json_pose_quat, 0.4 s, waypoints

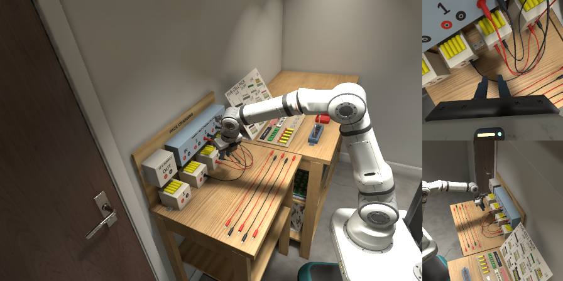R 602 -200 147, 23 -25 -94, -75 -66 -1, 21. Base. Camera 454 681 821, 18 -81 -55, -98 -14 -12
{"arm": {"position": [0.602, -0.200, 0.147], "rotation": [0.068, 0.898, -0.404, 0.160], "gripper": 0.021}, "base": [0.000, 0.000, 0.000]}

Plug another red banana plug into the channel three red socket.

{"arm": {"position": [0.512, -0.281, 0.121], "rotation": [0.105, 0.785, -0.595, 0.137]}}
